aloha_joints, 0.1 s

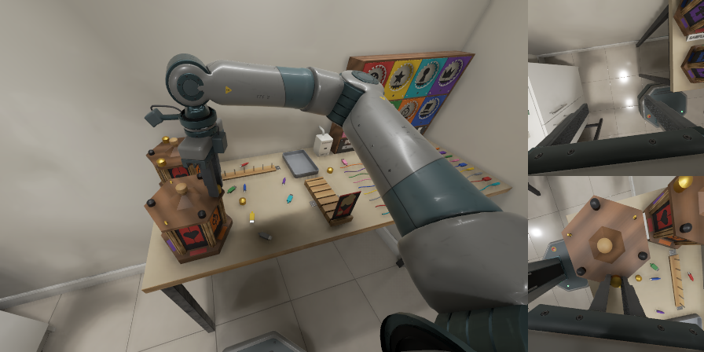R joints 98 16 -80 108 -79 99 -153, 499 6 174, 0 0 -100, 92 -39 0, 24. L joints -7 118 19 101 119 -94 18, 458 536 295, 0 0 -100, 0 -100 0, 128. Torso joints 594. Base. Head -16 42. Camera 135 -20 526, 71 -21 -67, -27 -96 0
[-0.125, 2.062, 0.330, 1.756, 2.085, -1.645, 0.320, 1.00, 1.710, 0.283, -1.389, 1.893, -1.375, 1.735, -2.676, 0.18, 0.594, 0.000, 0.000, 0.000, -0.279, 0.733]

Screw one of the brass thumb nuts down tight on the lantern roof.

[-0.125, 2.062, 0.330, 1.757, 2.085, -1.646, 0.321, 1.00, 1.730, 0.288, -1.413, 1.894, -1.361, 1.712, -2.296, 0.00, 0.594, 0.000, 0.000, 0.000, -0.278, 0.733]
